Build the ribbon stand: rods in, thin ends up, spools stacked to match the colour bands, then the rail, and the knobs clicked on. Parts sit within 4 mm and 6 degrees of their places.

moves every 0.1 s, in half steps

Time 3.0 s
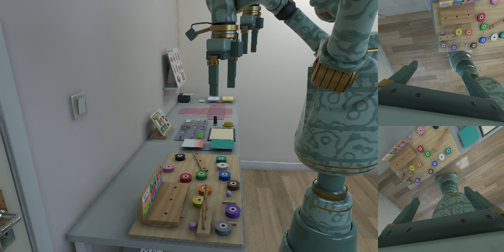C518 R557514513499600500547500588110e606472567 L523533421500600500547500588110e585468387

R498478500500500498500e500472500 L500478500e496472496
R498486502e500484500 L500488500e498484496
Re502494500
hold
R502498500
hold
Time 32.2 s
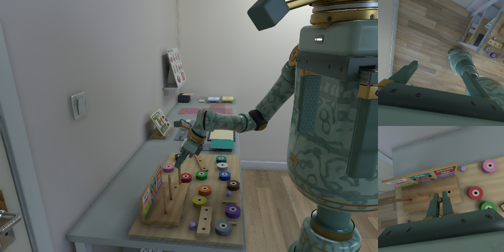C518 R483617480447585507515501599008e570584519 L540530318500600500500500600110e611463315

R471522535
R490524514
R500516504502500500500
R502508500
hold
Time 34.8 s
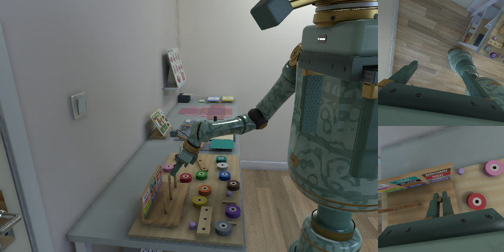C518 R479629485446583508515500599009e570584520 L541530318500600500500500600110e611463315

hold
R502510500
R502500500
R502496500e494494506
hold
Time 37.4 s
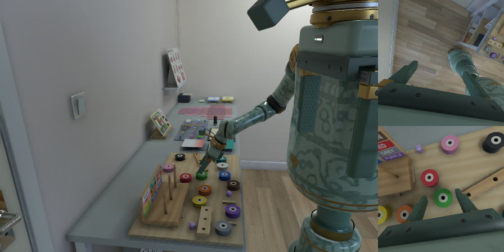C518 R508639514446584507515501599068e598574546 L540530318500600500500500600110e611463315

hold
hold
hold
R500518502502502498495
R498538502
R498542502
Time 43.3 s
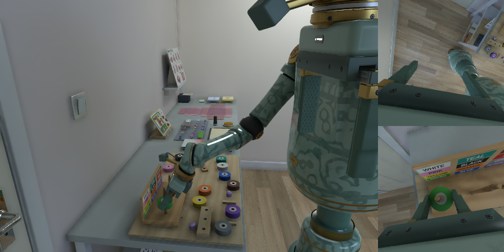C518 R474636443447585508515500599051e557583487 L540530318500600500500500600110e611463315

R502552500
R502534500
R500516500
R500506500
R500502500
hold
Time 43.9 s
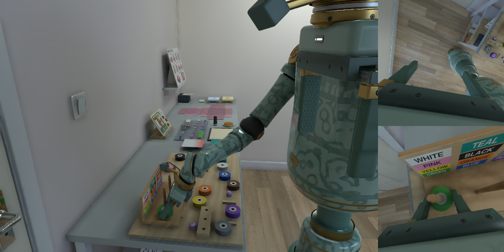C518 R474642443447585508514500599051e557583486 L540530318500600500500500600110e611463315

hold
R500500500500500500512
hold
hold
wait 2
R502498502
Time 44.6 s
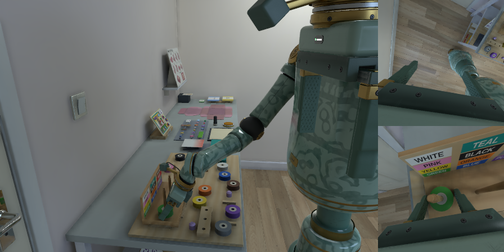C518 R474642443447585508514500599063e557583486 L540530318500600500500500600110e611463315

R510490500
R526476499
R546466509500504500500
R563464526500510500500e547530535
R571470546500518500504e557532539
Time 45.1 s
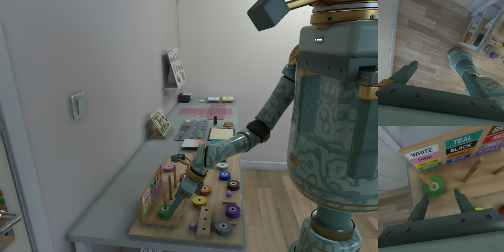C518 R485635447448585510520501598063e565588491 L540530318500600501500499600110e611463315

R573478556500522500500
R572490564502524500500
R568502566502524500500
R555512557502520500500
R537522539500512500500
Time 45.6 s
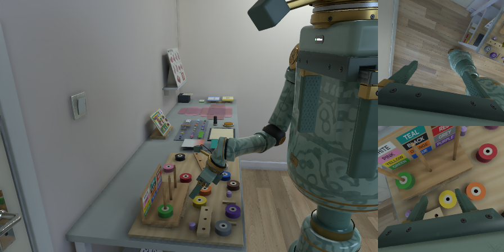C518 R502635462450585520538501592067e583595500 L540530318500600501500499600110e611463315

R519522522500506500500
R508516508
hold
hold
hold
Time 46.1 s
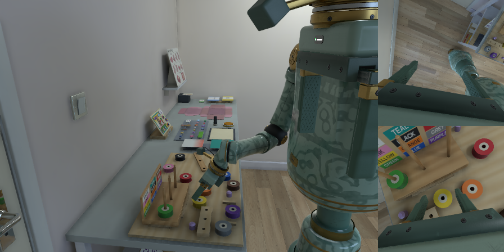C518 R504638464451585521540501592067e585595501 L540530318500600500500500600110e611463315

R500520502502502500496e494498504
R500540502e492498506
R500542500
R500534500
R500522500
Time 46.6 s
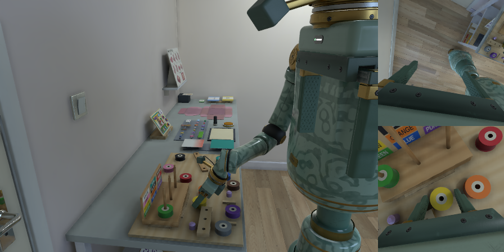C518 R504647464451584522541500591063e584595502 L540530318500600500500500600110e611464315

R500510500
R500504500
hold
hold
R502498500500500502480
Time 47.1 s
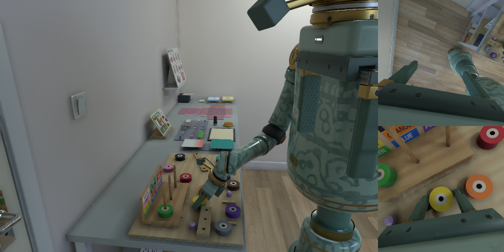C518 R504648464451584522541500591063e584595502 L540530318500600500500500600110e611464315

hold
hold
hold
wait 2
R496476498
R490448494500498500500
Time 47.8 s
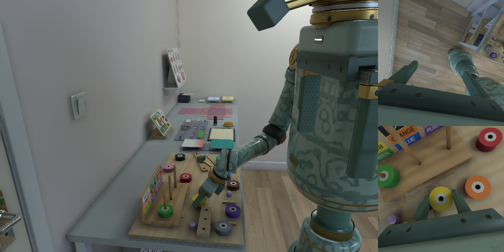C518 R503644463450584522540500592052e584595502 L540530318500600500500500600110e611464315

R474426481502492506500e482496490
R457414469502486510500e466490487
R445412461502484512500e456486481
R441414457504482512500e447484477
R437418454504482512500
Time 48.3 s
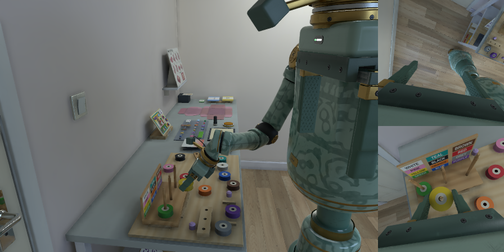C518 R490621454440578516527500596052e575592498 L540530318500600500500500600110e611463315

R433422452502482512500
R433430452502482512500
R437444456502484512500
R457478471
R480508487
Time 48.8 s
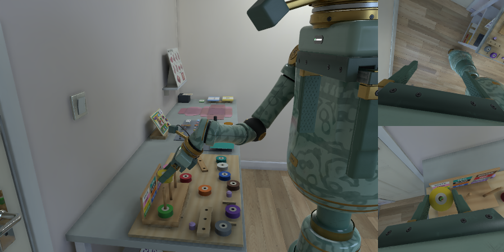C518 R475609443432573510515500599052e561585490 L540530318500600500500500600110e611463315

R496516496e494494506
R500508500e496496508
R500504502
hold
hold
hold
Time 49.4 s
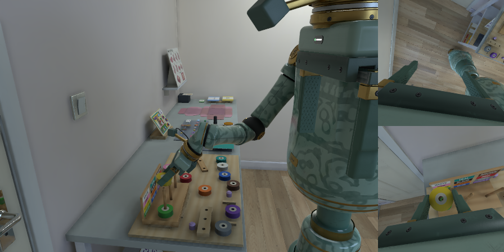C518 R474610443432573510515500599052e560585491 L540530318500600500500500600110e611463315

hold
R500514500
R498528500500498498500
R500530500
R502526500
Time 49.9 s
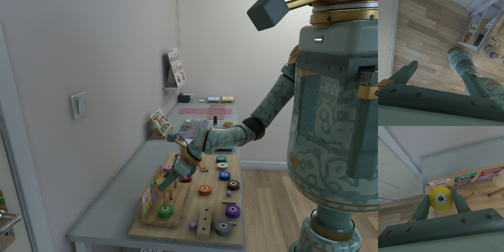C518 R474616443433573510514500599052e560585491 L540530318500600500500500600110e611463315

R502522500
R502518500500500498500
R500518500498500484500
R498524500495500472500
R498536500497500476500
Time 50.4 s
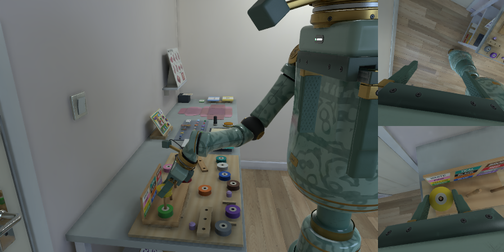C518 R474623443443582508514500599052e559584489 L540530318500600500500500600110e611463315

R502550500498500486500
R502560500e496496500
R500562500e496498500
R500544502
R502522500
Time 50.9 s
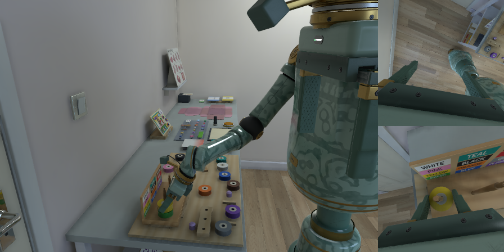C518 R474636443446584508514500599052e557583488 L540530318500600500500500600110e611464315

hold
hold
hold
hold
R500500500500500500511
hold
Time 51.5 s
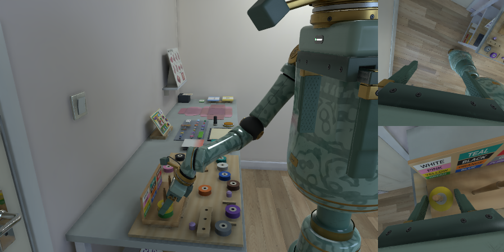C518 R474637443446584508514500599063e557583488 L540530318500600500500500600110e611463315

hold
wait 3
R512488500
R530468499
R542450515
R543438543500502500500
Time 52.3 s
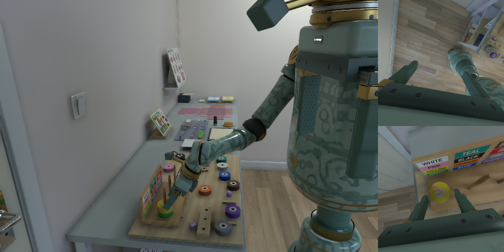C518 R480631444446584507514501599063e562586491 L540530318500600501500499600110e611464315

R532438569
R516446588502502500500e520504562
R502454596502504500500e512496566
R493462600e510492566
R489470604500502498500e508488566
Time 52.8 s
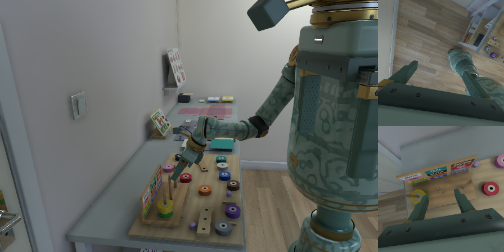C518 R483617467446584509517500599063e568587508 L540530318500600501500499600110e611464315

R485476604500502498500e506482566
R483480604500504500503e506478564
R481486603e508476562
R479494603500502500500e508474560
R477500605500504500500e505472554
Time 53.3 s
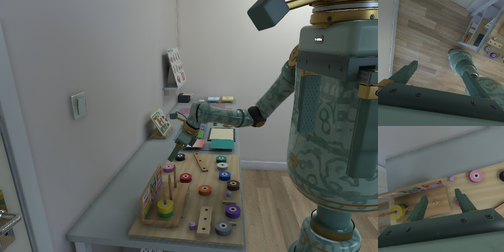C518 R479613496447584510519501598066e570581525 L540530318500600500500500600110e611464315

R475506603
R475514603
R474528599502502500500
R476542593502504500500
R478558581500504500500
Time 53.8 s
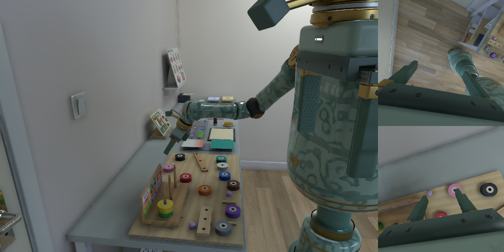C518 R472620523448584511522500598066e571575535 L540530318500600500500500600110e611464315

R482574564
R489576542
R495566520500502500500
R498546504
R500524496
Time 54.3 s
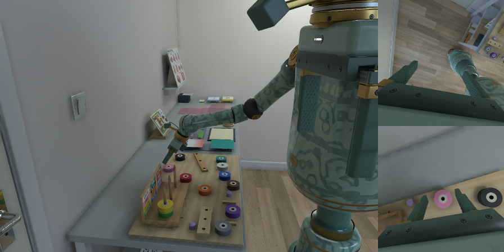C518 R469637534448585512523501597066e569576532 L540530318500600500500500600110e611463315

R502508498
hold
hold
hold
hold
R500520500500500502497
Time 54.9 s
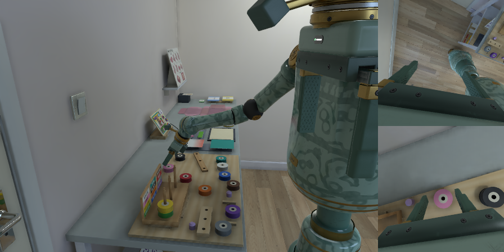C518 R469639533448584512523501597066e569576531 L540530318500600500500500600110e611463315

R502538502
R502542502
R500534500
R500522500
R502510500
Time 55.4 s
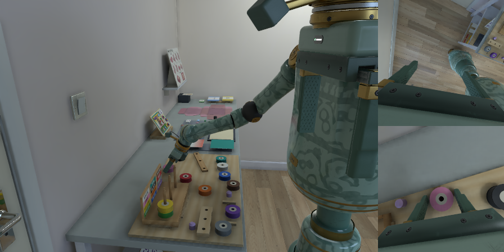C518 R469648533447584512523501597063e567578528 L540530318500600500500500600110e611463315

hold
hold
R500500500500500500480
hold
hold
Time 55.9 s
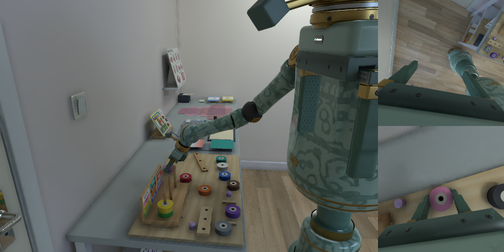C518 R469648533447584512523501597052e567578527 L540530318500600500500500600110e611463315

hold
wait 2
R500476498
R502450494
R503430476502500502500
R505422454502498504500
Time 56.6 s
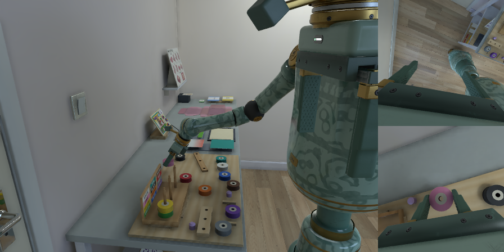C518 R470637530446583513523500597052e570578530 L540530318500600500500500600110e611463315

R504424436500498506500
R504432422500498506500e506506496
R506440414500498506500
R506446410500496504500
R506454408502496504500
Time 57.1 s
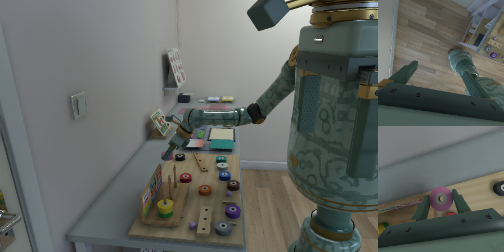C518 R471619508442581512520501598052e571580528 L540530318500600500500500600110e611463315

R506456404502498506500
R508460402500498506500
R508464402500496506500
R506468402500496506500
R506472402500498506500e480510440
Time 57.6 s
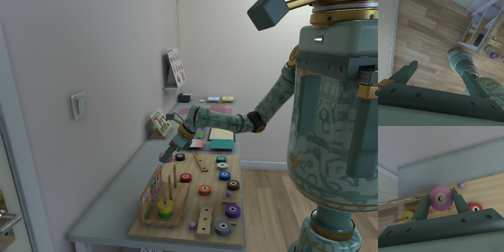C518 R472609481437577511518501598052e567585514 L540530318500600500500500600110e611463315

R507476400502498504500e480508438
R507478400502498504500e482506432
R507482398500496506500
R507488398500496506500
R508502404500498506500
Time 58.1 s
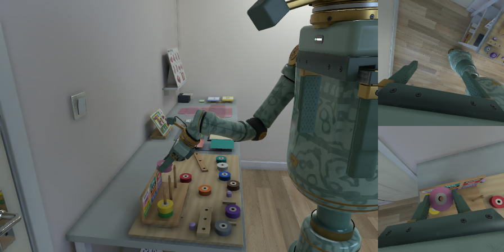C518 R474605453433574511516500599052e563587495 L540530318500600500500500600110e611463315

R506514416500498504500e493496450
R505524450e495496476
R504526482
R502520498
R500510502
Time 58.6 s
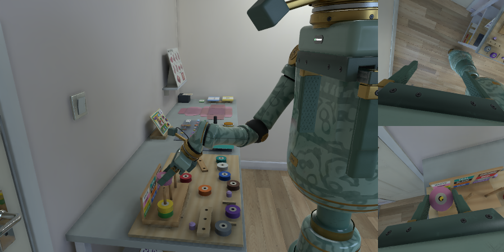C518 R475610443432573510515500599052e562586488 L540530318500600500500500600110e611463315

hold
hold
hold
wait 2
R500512500500500502500
R500526498
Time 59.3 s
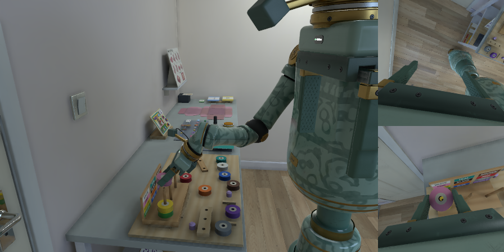C518 R474612443432573510515500599052e562586489 L540530318500600500500500600110e611463315

R502530498
R502528500498500500500
R502522502
R502518500500500498500
R500520498498500484500
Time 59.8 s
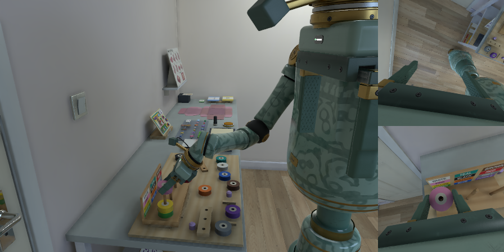C518 R475619443432573510515501599052e563587489 L540530318500600500500500600110e611463315

R498522500495498470500
R498530502497500474500e478486489
R498538500498500486500
R500540500498500494500
R500534500
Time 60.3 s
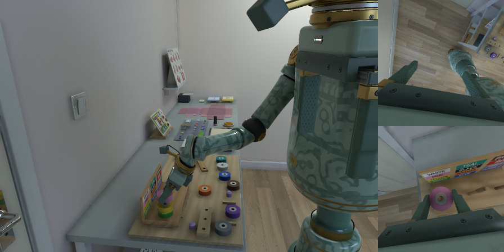C518 R474628443446584507515501599052e559584486 L540530318500600500500500600110e611464315

R502526500
R502516500
hold
R500500502
hold
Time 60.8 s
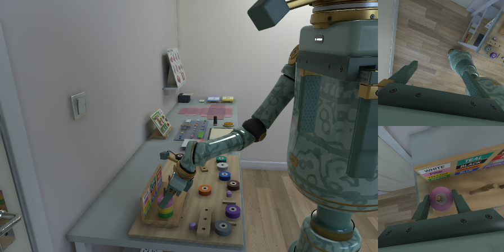C518 R474632443446584507515501599052e560585486 L540530318500600500500500600110e611464315

hold
R500500500500500500511
hold
hold
R500498500
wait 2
R504496500
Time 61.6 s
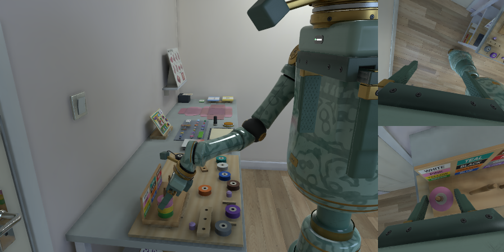C518 R474632443446584507515501599063e560585486 L540530318500600500500500600110e611464315

R522482501
R542468509
R559466533500504500500
R568470560500508500500
R566482578502510500500e561526556
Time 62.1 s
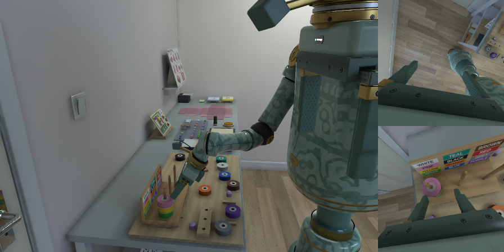C518 R486625450446584508518502598063e570591492 L540530318500600501500499600110e611464315

R560490587502510500500e560518563
R556494591500510498500e562514562
R556498593500510498503e564510564
R556500593502512500500e562502564
R554502595502512500500
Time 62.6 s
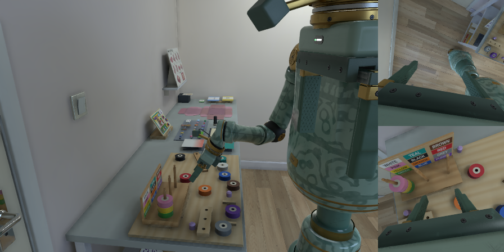C518 R502624474447584514527501596066e587594510 L540530318500600501500499600110e611464315

R552506595500510498500
R550508595500510498500
R548508595502510500500e558472575
R548510595502510500500e556464577
R548512595500512500500e556456571
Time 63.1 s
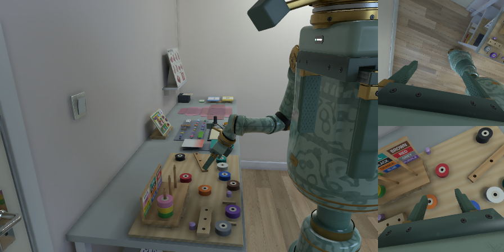C518 R516626500449584519536501593066e604587530 L540530318500600501500499600110e611464315

R546514595500512498500
R546516593500510498500
R546520593500510500500
R544526591502510500500
R540530587502510500500
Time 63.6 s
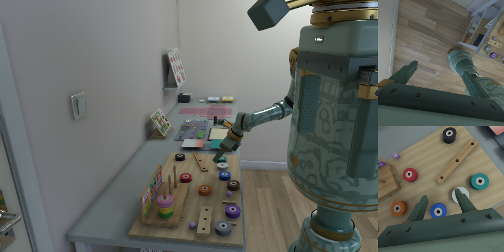C518 R529631526451584524545501589066e619572546 L540530318500600501500499600110e611463315

R530534565e523462527
R519534540500504500500e510480514
R510522518
R504510506
hold
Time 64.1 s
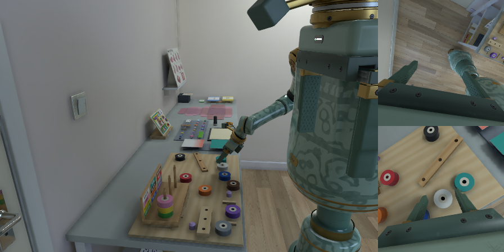C518 R534638536452584526548501588066e623567550 L540530318500600500500500600110e611463315

hold
hold
R500520500500500498497
R500540500
R500542500
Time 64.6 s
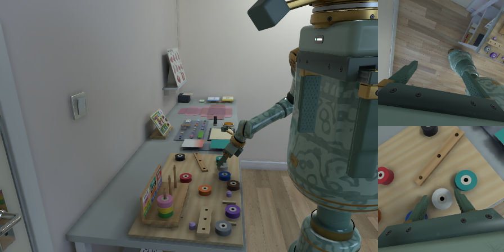C518 R534644536453585526548500588063e622569548 L540530318500600500500500600110e611463315

R502536500
R500522500500502500500
R500510500
hold
hold
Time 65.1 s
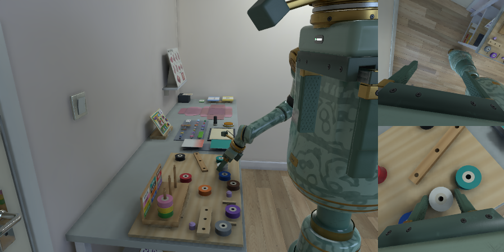C518 R534648536453585526549500587063e622572546 L540530318500600500500500600110e611463315

R500500500500500500480
hold
hold
hold
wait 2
R500476496
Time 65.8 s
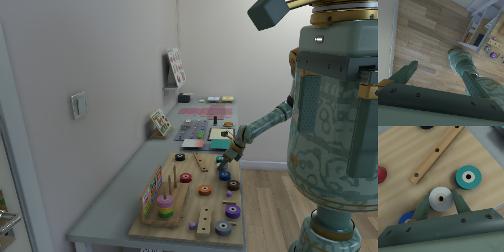C518 R534648536453585526549500587052e622572545 L540530318500600500500500600110e611463315

R494452488500498500500
R479440467502496502500
R465436445502492504500e478514493
R456440429502490504500e468528481
R450446423500490506500e459542467
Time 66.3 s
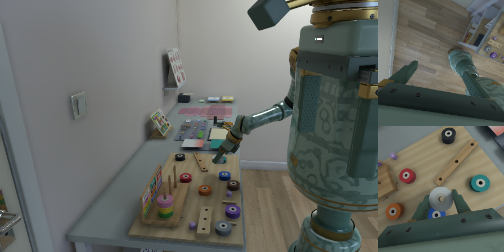C518 R526632523450583524543500590052e618574545 L540530318500600500500500600110e611463315

R448452419500492506500e455548457
R448454417502492506500
R448458417502490506500
R448462417500490506500
R448462415500490506500
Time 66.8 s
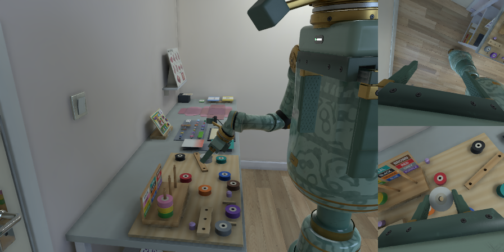C518 R511620500443580521536501593052e604587530 L540530318500600500500500600110e611463315

R448464415500490504500e434528438
R446466413500490504500e432522438
R446468413502490506500e434516434
R446470413502490506500e436508434
R446472413500490506500e438502436
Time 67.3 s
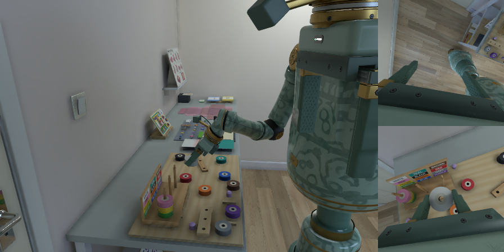C518 R495611476438577517527501596052e585593511 L540530318500600500500500600110e611463315

R446474413500490506500e438496438
R446476413500490506500e438490440
R446480411500490506500e441482443
R446486411500490506500e443478445
R450496417500492504500e447476449
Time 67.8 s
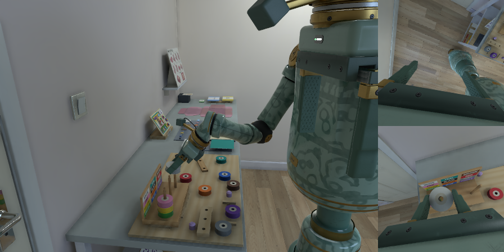C518 R480606452433574512518500598052e568589495 L540530318500600500500500600110e611463315

R456508427500492504500
R471520455
R490526482
R500520498
R502510502
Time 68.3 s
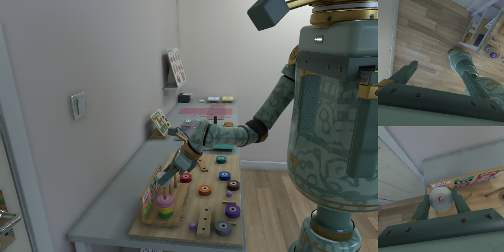C518 R475610443432573510515501599052e562586488 L540530318500600500500500600110e611464315

hold
R500502502
hold
hold
hold
hold
